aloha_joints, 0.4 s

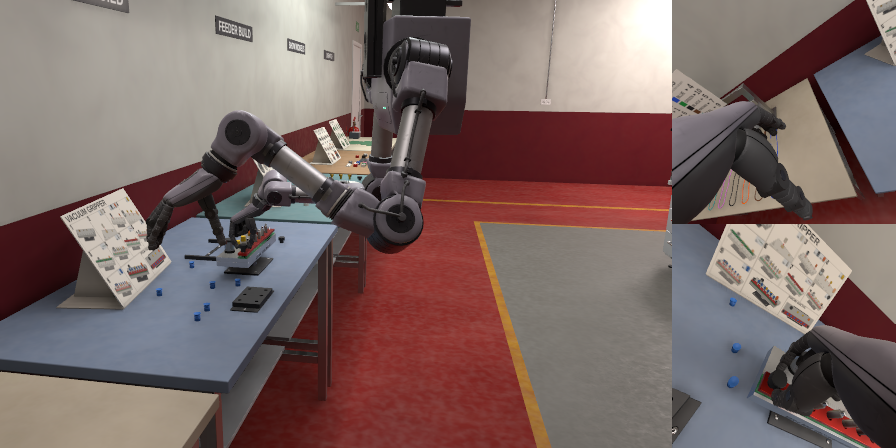R joints -5 5 100 -10 -61 24, 450 -337 121, -1 -1 -100, 94 -34 -1, 12, tips 13 28 124, 22 66 125, 5 45 63, -12 42 57, -28 40 51. L joints 10 30 120 26 -90 14, 498 376 336, 0 0 -100, -100 0 0, 96, tips 15 12 123, 26 -105 124, 5 -106 125, -16 -106 122, -40 -102 103. Torso joints 689. Base. Camera 327 1387 615, -10 -97 -24, -100 10 1
[0.176, 0.517, 2.094, 0.458, -1.566, 0.250, 1.00, 0.015, 0.012, 0.123, 0.026, -0.105, 0.124, 0.005, -0.106, 0.125, -0.016, -0.106, 0.122, -0.040, -0.102, 0.103, -0.091, 0.092, 1.739, -0.167, -1.059, 0.420, 0.13, 0.013, 0.028, 0.124, 0.022, 0.066, 0.125, 0.005, 0.045, 0.063, -0.012, 0.042, 0.057, -0.028, 0.040, 0.051, 0.689, 0.000, 0.000, 0.000]

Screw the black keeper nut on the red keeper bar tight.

[0.176, 0.517, 2.094, 0.456, -1.566, 0.249, 1.00, 0.015, 0.012, 0.123, 0.026, -0.105, 0.124, 0.005, -0.106, 0.125, -0.016, -0.106, 0.122, -0.040, -0.102, 0.103, -0.032, 0.388, 1.725, 0.736, -1.136, -0.606, 0.13, 0.013, 0.027, 0.124, 0.022, 0.065, 0.125, 0.005, 0.045, 0.063, -0.012, 0.042, 0.057, -0.027, 0.040, 0.051, 0.689, 0.000, 0.000, 0.000]
